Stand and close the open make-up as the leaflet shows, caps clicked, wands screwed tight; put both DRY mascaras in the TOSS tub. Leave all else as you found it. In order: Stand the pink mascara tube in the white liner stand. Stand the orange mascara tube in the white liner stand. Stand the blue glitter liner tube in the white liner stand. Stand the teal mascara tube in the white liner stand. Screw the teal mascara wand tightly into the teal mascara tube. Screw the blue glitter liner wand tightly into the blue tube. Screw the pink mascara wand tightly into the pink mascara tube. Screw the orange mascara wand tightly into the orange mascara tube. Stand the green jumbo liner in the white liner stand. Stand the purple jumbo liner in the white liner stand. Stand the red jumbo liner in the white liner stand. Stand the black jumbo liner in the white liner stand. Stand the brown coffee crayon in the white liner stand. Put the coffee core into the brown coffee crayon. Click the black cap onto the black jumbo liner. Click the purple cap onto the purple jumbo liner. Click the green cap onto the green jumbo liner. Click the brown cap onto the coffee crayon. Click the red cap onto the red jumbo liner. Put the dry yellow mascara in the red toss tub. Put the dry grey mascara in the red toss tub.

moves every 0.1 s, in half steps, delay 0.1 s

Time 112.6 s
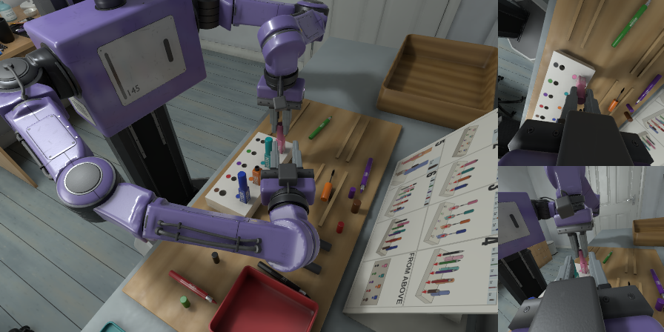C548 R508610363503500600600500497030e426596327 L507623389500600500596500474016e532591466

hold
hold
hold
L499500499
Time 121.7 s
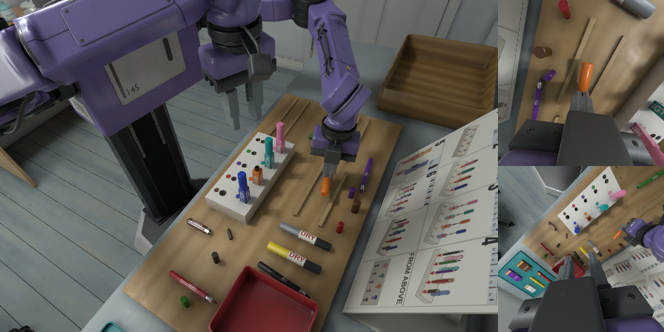C548 R491580349499600500585500553030e414546325 L533641366494599491405497530001e531577455

R594530575499462499500e592532566 L435422488405528562500e505572626
R579526564500466500500 L432420488400526562500e493578612
R559520548501474499500 L433414489397524559500e481588598
R535512530500484497500 L436412492395520558500
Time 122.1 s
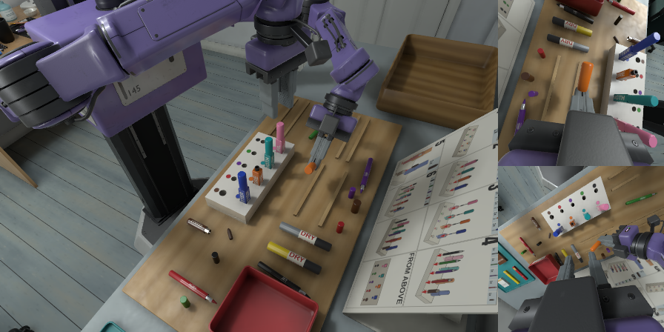C548 R507585362499600500570501571030e431551338 L521627364454571446416486552001e532591478

R517506514500492497500 L442412494395516555500
L452424498408510548500
L465438499423506540500
L480460501450502527500
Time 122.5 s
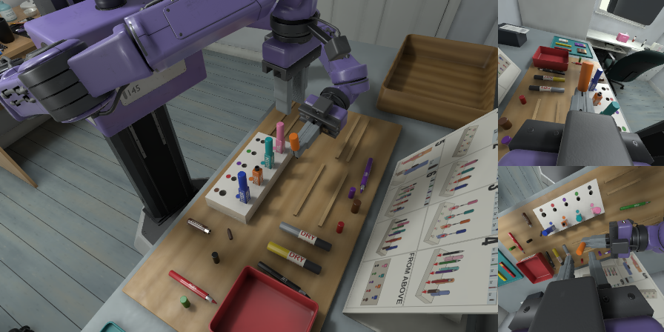C548 R510587365500600500567500575030e433552340 L512615363436524427424494565001e528602485

hold
hold
hold
hold
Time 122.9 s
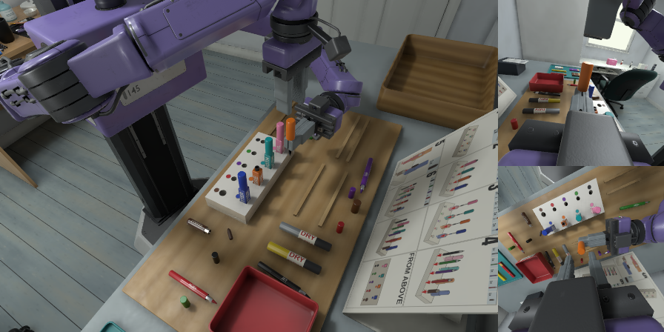C548 R510587365500600500567500575030e433552340 L509610363434500425425500566001e525609486

R500528500
R503558500501500499500
R503576500
R501574499
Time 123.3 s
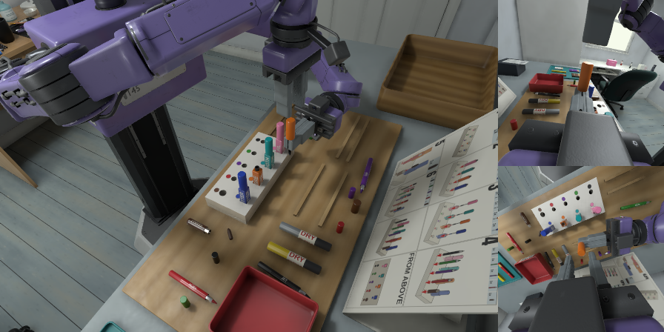C548 R511592365500600500567500575030e433556337 L509610363434500425425500566001e525609486

R500550500
R499526501
hold
hold
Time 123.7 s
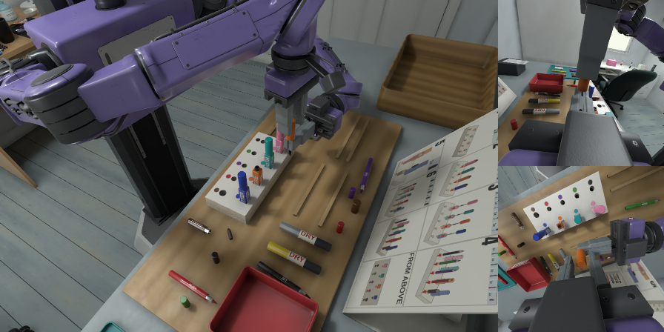C548 R511600365501600501567499575030e433559336 L509610363434500425425500566001e525609486

hold
R500500500500500500470
hold
hold
